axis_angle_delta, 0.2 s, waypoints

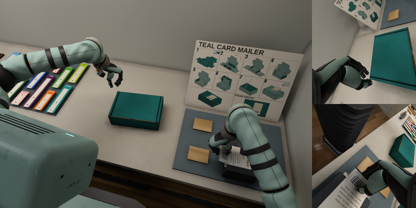R 410 -338 933, 0 -45 -89, 0 89 -45, 13, tips 13 23 104, 18 48 106, 4 48 105. L 581 144 989, -21 15 -97, -79 56 26, 13, tips 12 -26 105, 18 -52 106, 4 -52 105. Base. Camera 52 -203 1617, 59 18 -79, 26 -96 -2

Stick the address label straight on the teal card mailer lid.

right position: 0.0 0.1 0.3; rotation: -0.98 -0.22 -0.01 0.7; gripper: 0.8; thumb: 0.0 -0.1 0.0; index: 0.0 -0.6 0.0; middle: 0.0 -0.5 0.0
left position: 0.0 0.0 0.0; rotation: -0.35 -0.91 -0.24 0.5; gripper: 1.3; thumb: 0.1 0.0 -0.1; index: 0.0 0.0 0.0; middle: 0.0 0.0 0.0
base: 0.1 0.0 0.0
